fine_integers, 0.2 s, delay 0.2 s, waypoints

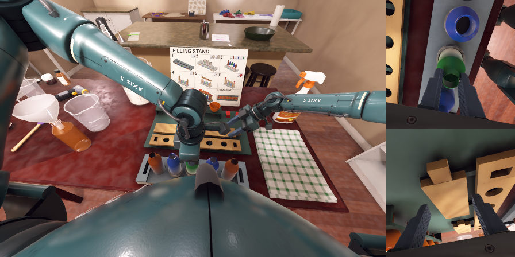R 508 -134 54, -1 62 -79, -100 0 1, 60. L 301 28 135, 0 -1 -100, -100 0 0, 22. Base. Head 5 50. Camera 106 7 515, 64 6 -76, 9 -100 0
50794,-13359,5368,-18413,18373,6432,6043,30089,2773,13516,22164,-22131,47,2228,0,0,0,868,8680

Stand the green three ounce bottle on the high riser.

50796,-13456,4673,-18413,18374,6433,6043,30078,2774,13546,22182,-22098,149,1777,-15,-37,1,868,8532
